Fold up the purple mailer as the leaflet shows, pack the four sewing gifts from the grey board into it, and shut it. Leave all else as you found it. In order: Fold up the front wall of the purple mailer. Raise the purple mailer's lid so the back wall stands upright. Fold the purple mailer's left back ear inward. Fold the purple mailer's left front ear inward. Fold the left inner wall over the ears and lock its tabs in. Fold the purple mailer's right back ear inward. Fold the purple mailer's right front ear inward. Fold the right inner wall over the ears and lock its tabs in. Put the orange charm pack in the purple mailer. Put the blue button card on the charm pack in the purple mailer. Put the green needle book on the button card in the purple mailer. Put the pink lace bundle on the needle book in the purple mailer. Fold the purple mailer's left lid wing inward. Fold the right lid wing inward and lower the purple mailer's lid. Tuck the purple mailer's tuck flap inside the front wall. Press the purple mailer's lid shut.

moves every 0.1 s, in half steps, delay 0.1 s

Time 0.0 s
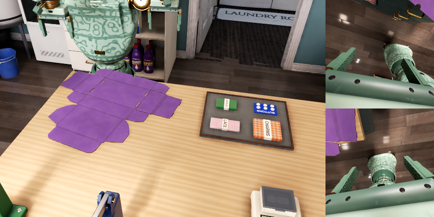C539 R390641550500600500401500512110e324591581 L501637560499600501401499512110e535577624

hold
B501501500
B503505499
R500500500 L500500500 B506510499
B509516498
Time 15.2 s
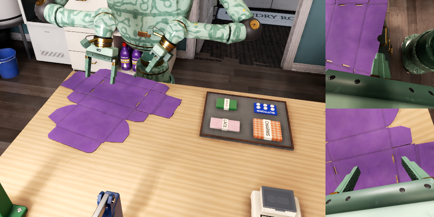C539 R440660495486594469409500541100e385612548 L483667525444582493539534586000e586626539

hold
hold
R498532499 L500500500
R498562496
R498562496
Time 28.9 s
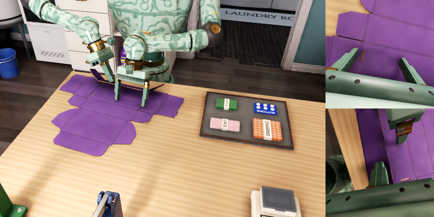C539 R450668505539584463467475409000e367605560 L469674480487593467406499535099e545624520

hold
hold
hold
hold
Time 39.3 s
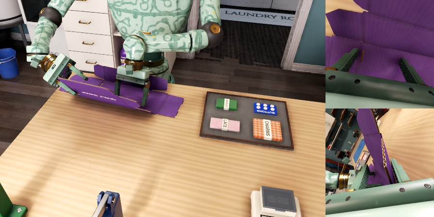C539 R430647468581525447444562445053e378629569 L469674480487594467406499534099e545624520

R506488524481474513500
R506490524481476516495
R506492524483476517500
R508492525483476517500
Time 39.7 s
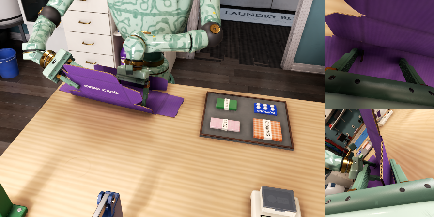C539 R432645474587528459450547427048e377628568 L469674480487594467406499534099e545624520

R508494525482478518500
R508496525483480520495
R509498526482480521500
R510500525480482523500
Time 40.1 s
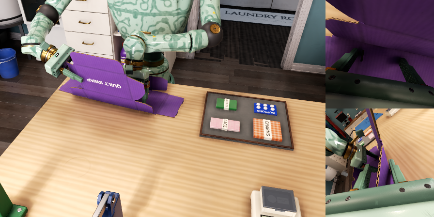C539 R434643480588536468457528414043e375626569 L469674480487594467406499534099e545624520

R510500525483484523500
R510502525483484523497
R509504526480488523500e481490516
R506506526480490520481
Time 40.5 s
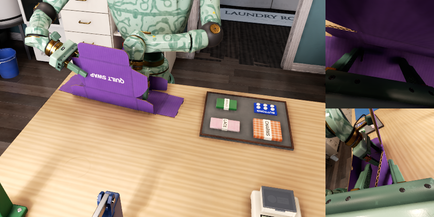C539 R436644486583547471464507407040e371624571 L469674480487594467406499534099e545624520

R501504508488494511500
R496504489497498503490
R493502478502500501490
R495504478502500501493
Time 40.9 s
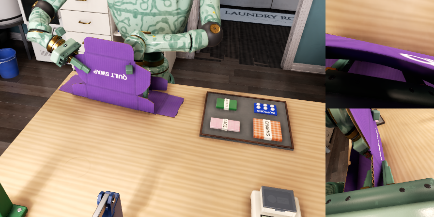C539 R435643486581550470466499406012e371623571 L469674480487593467406499534099e545624520

hold
R502506494501500498495
hold
hold
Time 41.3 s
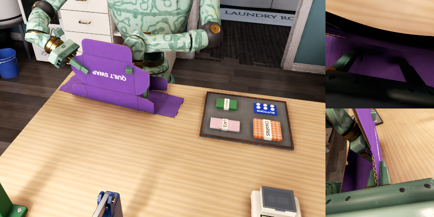C539 R434643484581550470465499406002e371623570 L469674480487593467406499534099e545624520

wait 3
R506508500 L501508508
R506510502 L502492513504500498477
L519482511508500507500
L541478501511500518460
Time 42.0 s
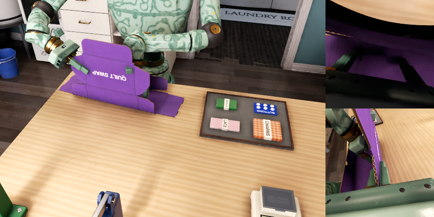C539 R434643484581550470466499406002e371623571 L469672481487594469406498534100e548623520

L556486493516502524460
L562492490519502527460
L561492487518502528500
L558492484518502528460
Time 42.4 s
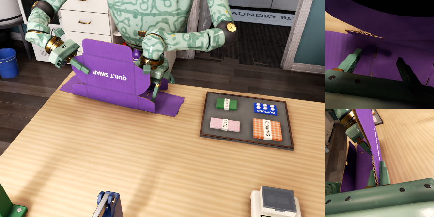C539 R435643484581550470466499406002e371623571 L482669480469593480409477533060e566623523

L551494478518502526460
L543498468518504526460
L540500466518504528484
L539500467518504528485
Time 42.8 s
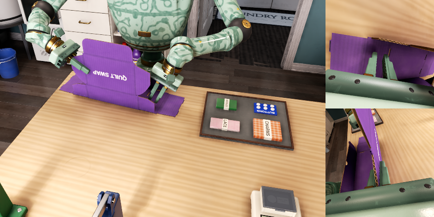C539 R435643484581550470466499406002e371623571 L493668474450586493417454531005e574622527

L527500463518504526500
L512500455518504526500
L492500445516506527500
L475502444515506526500
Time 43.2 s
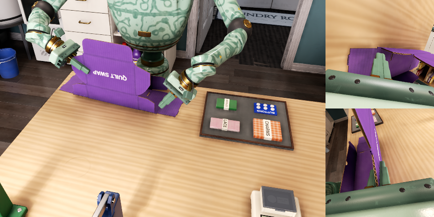C539 R435643484581550470466499406002e371623571 L497668465433574506430434525000e567621523

L453502478510504516500
L442500519
L466500542494494498500
L499502550489488498500
